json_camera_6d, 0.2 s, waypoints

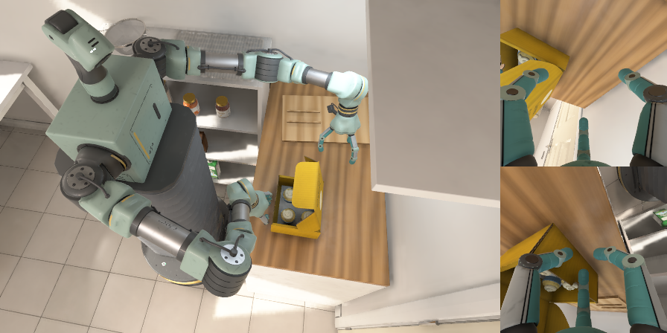R 48 157 1102, 31 32 89, -36 -83 42, 36, tips 0 -27 146, 22 13 145, -22 13 145. L 317 -60 1054, 7 74 67, 63 -55 54, 115, tips 0 66 147, 57 -33 147, -57 -33 147. Base. Camera 1099, -2 -49 -87
{"right": {"position": [0.048, 0.157, 1.102], "rotation": [-0.880, 0.452, 0.147, -0.357, -0.833, 0.423], "gripper": 0.036, "thumb": [0.000, -0.027, 0.146], "index": [0.022, 0.013, 0.145], "middle": [-0.022, 0.013, 0.145]}, "left": {"position": [0.317, -0.060, 1.054], "rotation": [-0.770, -0.387, 0.507, 0.634, -0.551, 0.543], "gripper": 0.115, "thumb": [0.000, 0.066, 0.147], "index": [0.057, -0.033, 0.147], "middle": [-0.057, -0.033, 0.147]}, "base": [0.000, 0.000, 0.000]}

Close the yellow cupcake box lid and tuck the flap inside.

{"right": {"position": [0.040, 0.159, 1.073], "rotation": [-0.791, 0.598, 0.131, -0.480, -0.739, 0.473], "gripper": 0.030, "thumb": [0.000, -0.023, 0.145], "index": [0.020, 0.011, 0.145], "middle": [-0.019, 0.011, 0.145]}, "left": {"position": [0.312, -0.059, 1.054], "rotation": [-0.771, -0.387, 0.507, 0.634, -0.551, 0.543], "gripper": 0.116, "thumb": [0.000, 0.066, 0.147], "index": [0.057, -0.033, 0.147], "middle": [-0.057, -0.033, 0.147]}, "base": [0.000, 0.000, 0.000]}
